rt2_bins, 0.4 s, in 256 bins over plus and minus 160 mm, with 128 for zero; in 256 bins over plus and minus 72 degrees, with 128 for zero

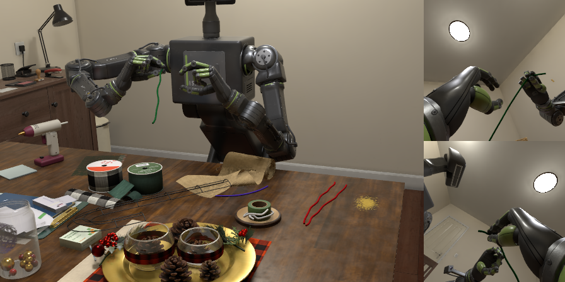R 408 -15 340, -33 94 1, -14 -6 99, 0, tips 15 37 126, 23 51 126, 8 51 127, -10 41 60, -21 40 54. L 471 94 319, 38 -92 1, 1 0 -100, 28, tips 15 -24 124, 24 -67 125, 6 -67 125, -10 -40 66, -21 -39 59. Camera 1802 730 580, -88 -37 -29, -38 93 -3

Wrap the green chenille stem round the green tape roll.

0 122 119 131 131 118 133 254 128 128 128 128 128 128 128 128 128 128 128 128 128 128 128 162 139 120 128 127 111 195 128 126 128 128 128 128 128 128 128 128 128 128 128 128 128
